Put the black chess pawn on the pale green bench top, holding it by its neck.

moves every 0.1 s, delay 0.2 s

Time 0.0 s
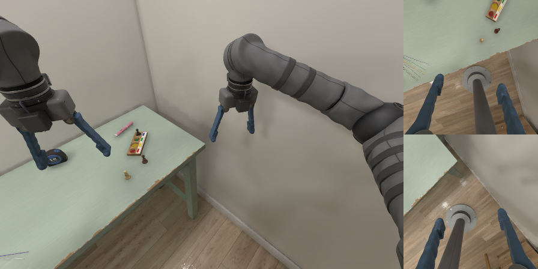C542 R524602361500600500596500528124e595561324 L422585321500600500596500528124e358529268

hold
L500502505
L500505513501499501492
L500511525503499501500
L501516536504498501482
L500520546505498502500
L501523553506497502490
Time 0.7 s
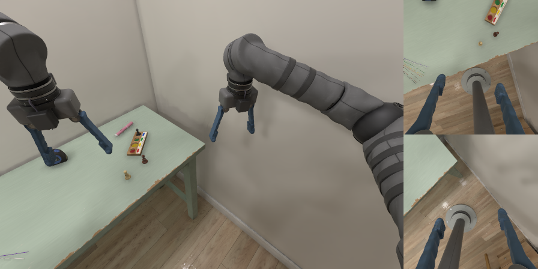C542 R524602361500600500596500528124e595561324 L422588330499600503596500530106e360530272

L500525558507497503500
L500527560507497502490
L500528561507497503500
L500528560508497503489
L500528560508497503500
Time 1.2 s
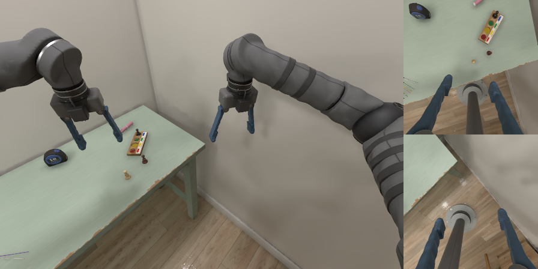C542 R524602361500600500596500528124e595561324 L423598352496599509594501533087e368533285

L499529560508497502490
L499530560508497502500
L499530559508497503490
L499531558508497503500
L499532558508497503490
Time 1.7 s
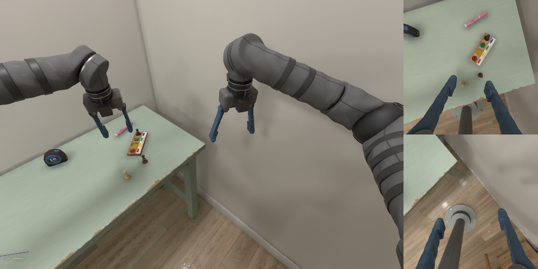C542 R524602361500600500596500528124e595561324 L422611377491598518593501538057e378540298

L498533557508497503500
L498534556508497502493
L498535551507498502500
L497534546507498502500
L497532537506498503500
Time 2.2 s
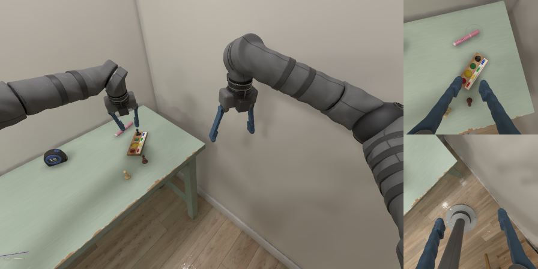C542 R524602361500600500596500528124e595561324 L422625400487596527591501542041e393550309

L496528529506498502500
L496524521505499502500
L496518514504499501500
L498512508
L499506504
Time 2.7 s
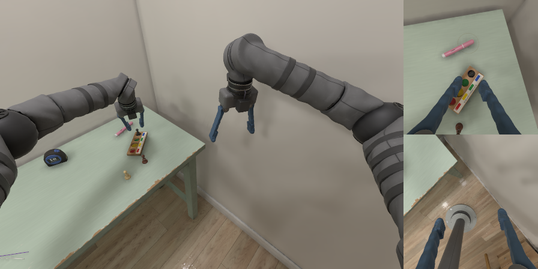C542 R524602361500600500596500528124e595561324 L420636412484593532590500544041e404559314

hold
hold
hold
hold
L499506503500500500497
L498513505500500500495
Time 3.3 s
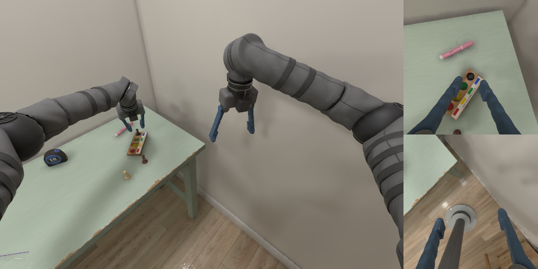C542 R524602361500600500596500528124e595561324 L420638413483593533590500544041e404560314

L497520508
L497522508
L496521508501500501495
L497518507
L497515505
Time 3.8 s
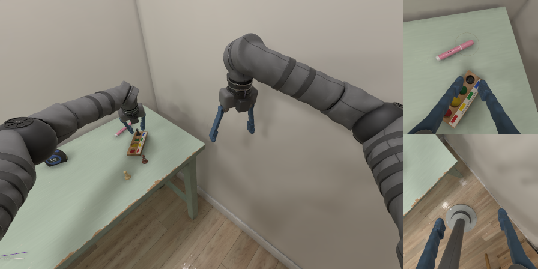C542 R524602361500600500596500528124e595561324 L419645416484593533590500544031e410565316

L498511504
hold
hold
L500501501
L500500500500500500469
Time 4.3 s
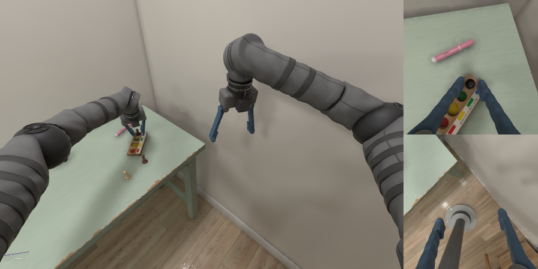C542 R524602361500600500596500528124e595561324 L418650418483593534590500544031e413569316

hold
L500500500
hold
hold
hold
hold
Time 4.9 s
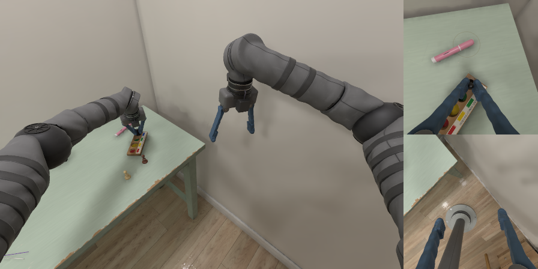C542 R524602361500600500596500528124e595561324 L418650418483593534590500544007e414569316

hold
L500497500
L500493500
L500487500
L500484500
L500482500
L500483500
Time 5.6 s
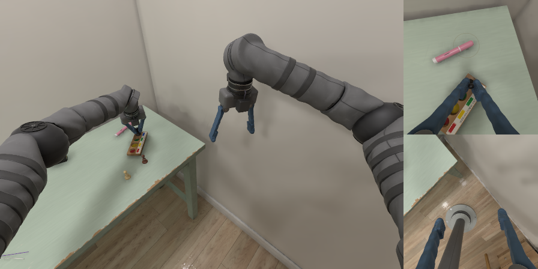C542 R524602361500600500596500528124e595561324 L418646418483592534590500544006e412566316

L499488500
L500494500
hold
hold
hold
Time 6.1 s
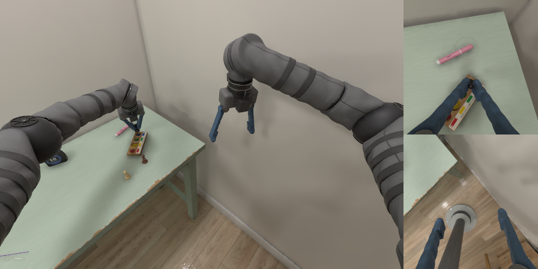C542 R524602361500600500596500528124e595561324 L418642418483593534590500544006e411564316

hold
L507499495
L516499490
L526498483
L534499478
L539501474e490496497
L542503473499500499500
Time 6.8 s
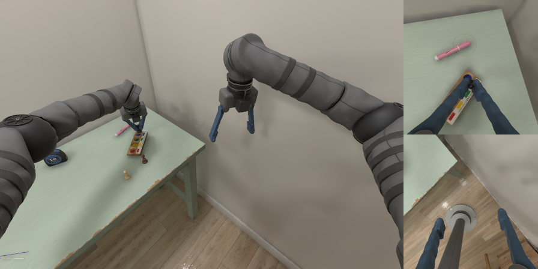C542 R524602361500600500596500528124e595561324 L424641414483592534590500544006e407561315

L540506475
L536511478
L529515483
L521519487
L512519492
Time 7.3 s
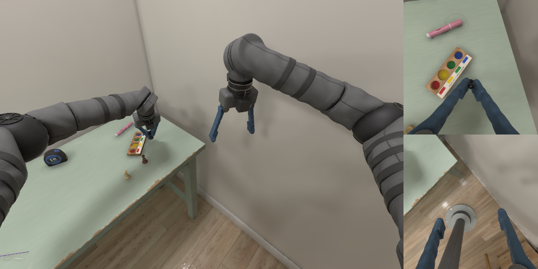C542 R524602361500600500596500528124e595561324 L440644404483593534590500544006e407562315

L507517495
L503513498
L501509500
L500506500
hold
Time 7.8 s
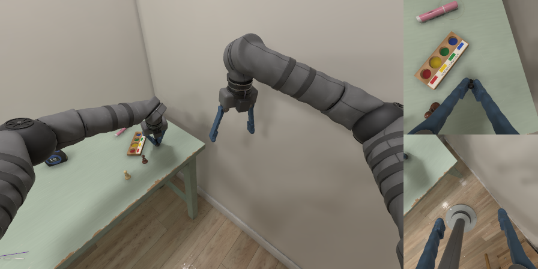C542 R524602361500600500596500528124e595561324 L445650401483593533590500545006e408565315

hold
L500502499500500500524
hold
hold
hold
hold
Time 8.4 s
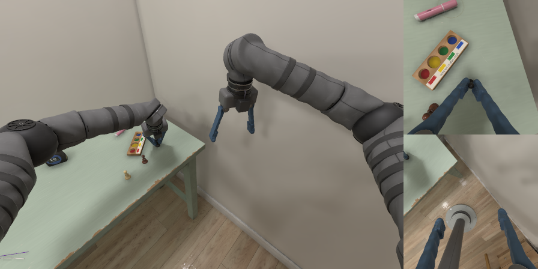C542 R524602361500600500596500528124e595561324 L445651401483593534590500544027e408565315

hold
L501495499500500500508
L502487495
L504475491500500500508
L506463487
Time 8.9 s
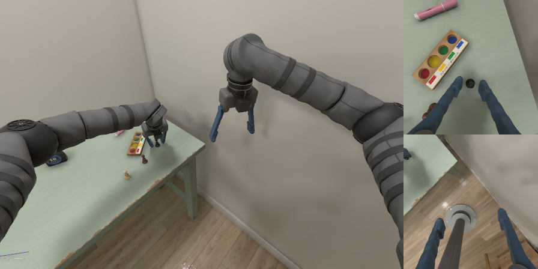C542 R524602361500600500596500528124e595561324 L445649400483593534590500544043e408564315

L508455484500500500503
L509452483
L508456484
L506463487
L505475490
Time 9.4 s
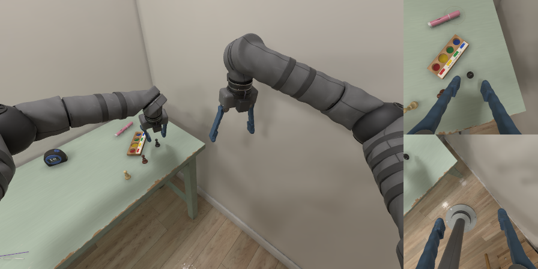C542 R524602361500600500596500528124e595561324 L448633394483592535590499544049e402552314

L503486495
hold
L500499500
hold
hold
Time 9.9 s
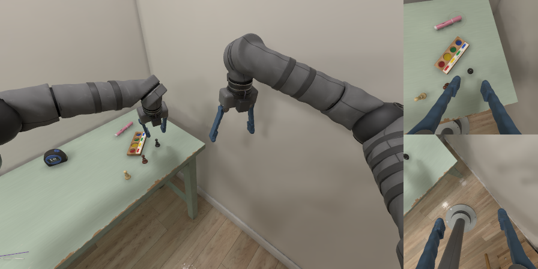C542 R524602361500600500596500528124e595561324 L449626392483593534590500544049e401548313

hold
hold
hold
hold
hold
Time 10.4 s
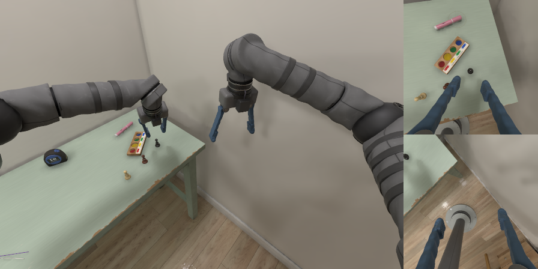C542 R524602361500600500596500528124e595561324 L449626392483593534590500544049e401548313

hold
hold
hold
hold
hold
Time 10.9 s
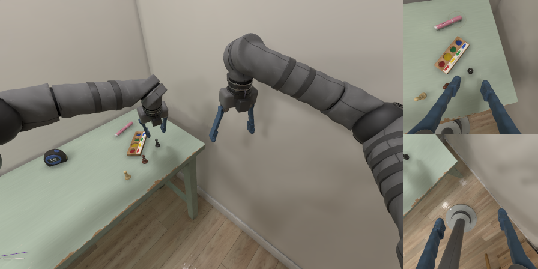C542 R524602361500600500596500528124e595561324 L449626392483593534590500544049e401548313

done
